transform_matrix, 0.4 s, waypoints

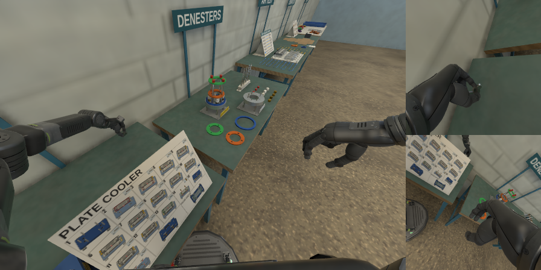R 266 -333 313, -1 0 -100, 70 72 0, 35, tips 14 21 124, 23 72 126, 6 72 125, -10 40 66, -21 39 60. L 641 429 70, 0 0 -100, -100 -4 0, 6, tips 15 -31 124, 16 -60 126, 6 -44 66, -10 -41 58, -21 -41 52. Base. Head -3 46. Camera 72 -4 625, 69 -3 -72, -5 -100 0
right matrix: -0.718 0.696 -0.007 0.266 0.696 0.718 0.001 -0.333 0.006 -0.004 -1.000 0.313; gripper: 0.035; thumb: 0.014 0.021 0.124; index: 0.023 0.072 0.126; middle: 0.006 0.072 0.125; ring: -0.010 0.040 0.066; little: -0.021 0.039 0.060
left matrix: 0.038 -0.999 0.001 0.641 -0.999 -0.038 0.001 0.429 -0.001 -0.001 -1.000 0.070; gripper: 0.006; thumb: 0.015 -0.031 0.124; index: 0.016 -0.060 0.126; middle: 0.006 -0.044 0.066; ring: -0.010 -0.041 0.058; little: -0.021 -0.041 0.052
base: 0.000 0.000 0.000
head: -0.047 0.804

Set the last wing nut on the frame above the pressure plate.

right matrix: -0.718 0.696 -0.008 0.266 0.696 0.718 0.001 -0.333 0.007 -0.005 -1.000 0.313; gripper: 0.036; thumb: 0.015 0.022 0.124; ring: -0.010 0.041 0.065
left matrix: 0.039 -0.999 -0.002 0.640 -0.999 -0.039 -0.003 0.429 0.003 0.002 -1.000 0.161; gripper: 0.000; thumb: 0.016 -0.040 0.123; index: 0.017 -0.051 0.123; middle: 0.006 -0.044 0.065; ring: -0.011 -0.042 0.057; little: -0.022 -0.042 0.053
